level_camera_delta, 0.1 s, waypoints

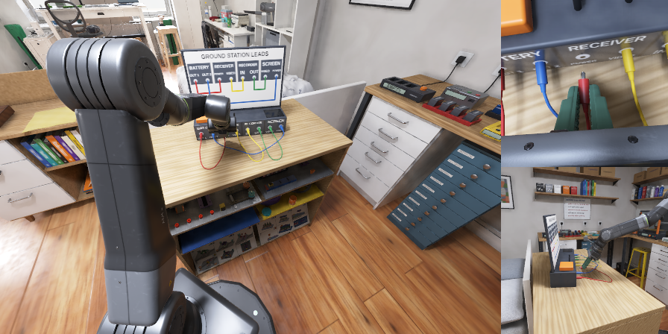R -118 482 686, -6 84 53, 99 0 11, 11. Base. Head -60 45. Camera 540, 0 71 71, 100 0 0

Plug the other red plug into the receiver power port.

R501508512500494500489 B500500500 E503498
